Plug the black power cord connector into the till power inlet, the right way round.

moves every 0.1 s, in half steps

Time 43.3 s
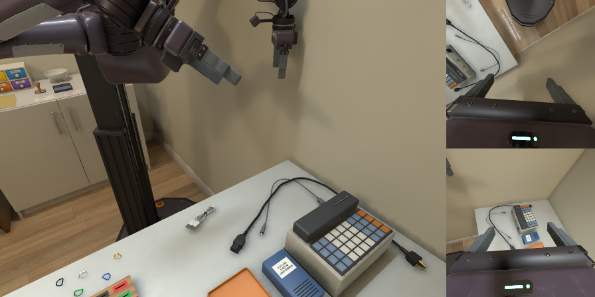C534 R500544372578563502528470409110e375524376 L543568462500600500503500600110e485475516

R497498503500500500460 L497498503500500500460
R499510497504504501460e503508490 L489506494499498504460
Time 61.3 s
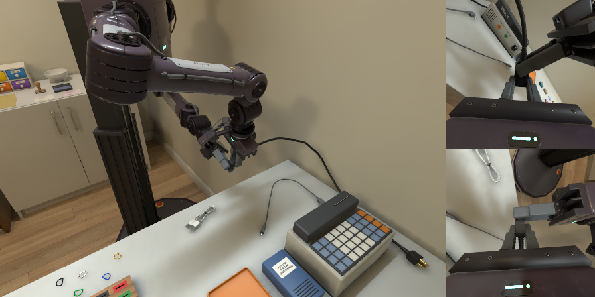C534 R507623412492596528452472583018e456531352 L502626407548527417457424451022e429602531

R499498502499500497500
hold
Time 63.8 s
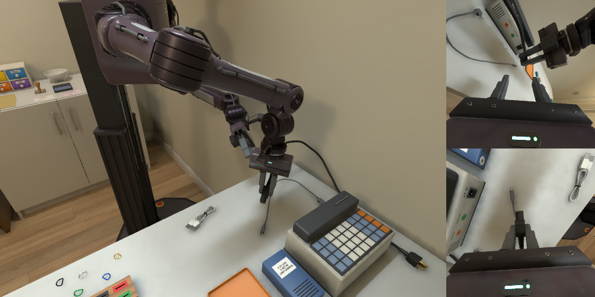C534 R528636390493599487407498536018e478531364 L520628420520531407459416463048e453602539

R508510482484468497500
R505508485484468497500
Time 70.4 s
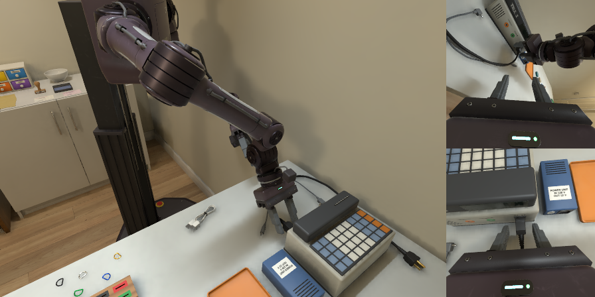C534 R540645367532582453418500443048e475536362 L520628420520531407459416463048e453601539

R482456524
R475442532
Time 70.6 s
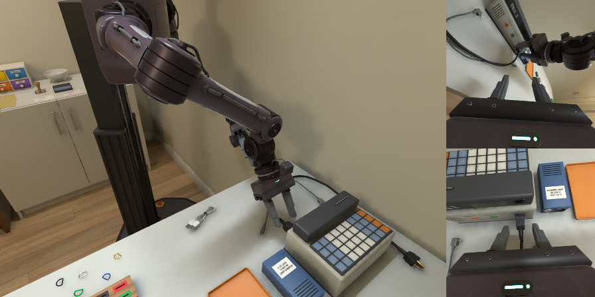C534 R538639369533582453418500443048e473535361 L520628420520531407459416464048e453601539

R477440535500500500500e494478492
R478446531e499480497
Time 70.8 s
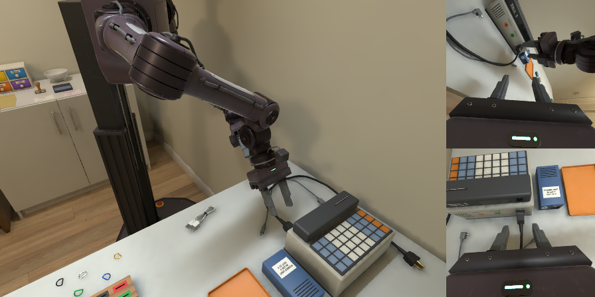C534 R536633373533582453418500443048e472532360 L519628420520531407459416464048e453601539

R483458522e499486502
R487472515
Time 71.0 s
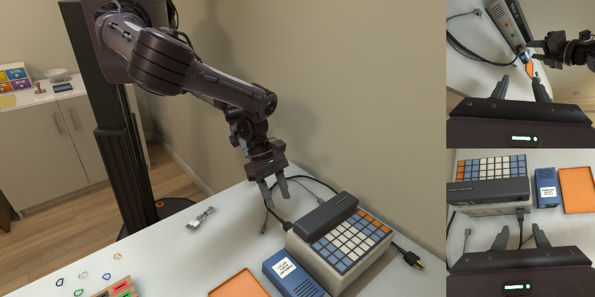C534 R534629375533582453418500443048e471531359 L519628420520531407459416464048e453601539

R493486508
hold
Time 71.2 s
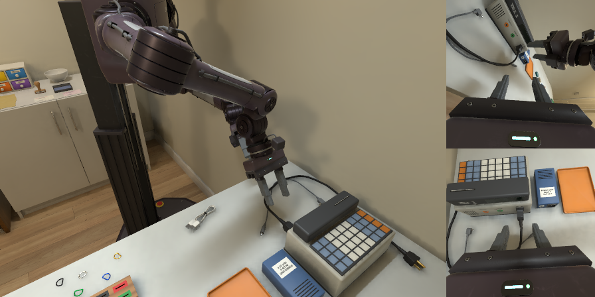C534 R534628375532582453418500443048e471530359 L519628420520531407459416464048e453601539

hold
hold
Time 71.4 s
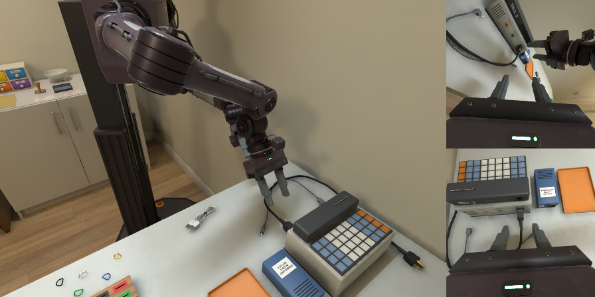C534 R534628375532582453418500443048e471530359 L520628420520531407459416463048e453601539

hold
hold
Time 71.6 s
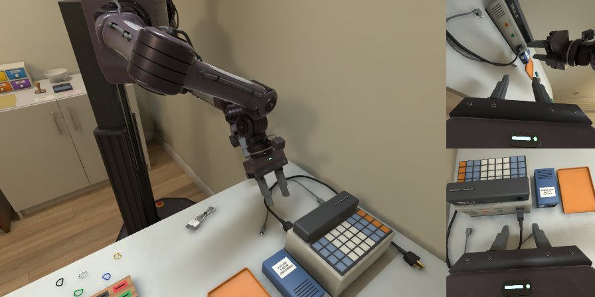C534 R534628376532582453418500443048e472530359 L520628420520531407459416463048e453601539

hold
hold
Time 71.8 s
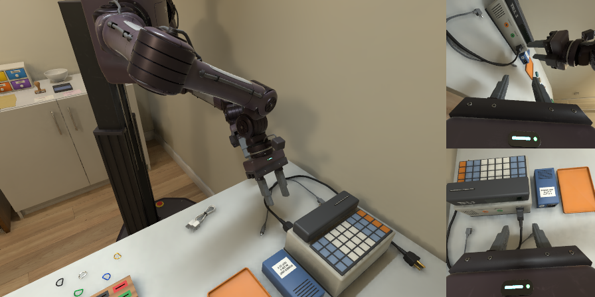C534 R534628375532582453418500443048e472530359 L519628420520531407459416463048e453601539

done
